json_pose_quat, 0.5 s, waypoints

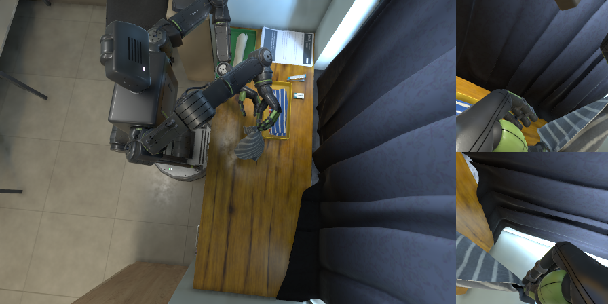R 460 -106 1150, -38 -82 -43, 91 -42 0, 0, tips 14 42 124, 21 50 126, 3 52 127, -12 47 122, -27 49 109. L 433 8 980, 11 -98 -19, -99 -11 0, 32, tips 15 -23 124, 21 -71 125, 4 -71 125, -13 -72 122, -28 -74 109. Base. Camera 367 -360 1922, -2 20 -98, 100 8 0
{"right": {"position": [0.460, -0.106, 1.150], "rotation": [0.287, 0.714, 0.455, -0.449], "gripper": 0.000, "thumb": [0.014, 0.042, 0.124], "index": [0.021, 0.050, 0.126], "middle": [0.003, 0.052, 0.127], "ring": [-0.012, 0.047, 0.122], "little": [-0.027, 0.049, 0.109]}, "left": {"position": [0.433, 0.008, 0.980], "rotation": [0.423, 0.574, -0.516, 0.475], "gripper": 0.032, "thumb": [0.015, -0.023, 0.124], "index": [0.021, -0.071, 0.125], "middle": [0.004, -0.071, 0.125], "ring": [-0.013, -0.072, 0.122], "little": [-0.028, -0.074, 0.109]}, "base": [0.000, 0.000, 0.000]}

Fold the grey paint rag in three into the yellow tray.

{"right": {"thumb": [0.017, 0.063, 0.114], "index": [0.020, 0.036, 0.119], "middle": [0.005, 0.043, 0.122], "ring": [-0.012, 0.048, 0.122]}, "left": {"position": [0.426, -0.003, 0.982], "rotation": [0.418, 0.576, -0.515, 0.478], "index": [0.021, -0.070, 0.125], "middle": [0.004, -0.070, 0.125], "ring": [-0.013, -0.071, 0.122], "little": [-0.028, -0.073, 0.109]}}
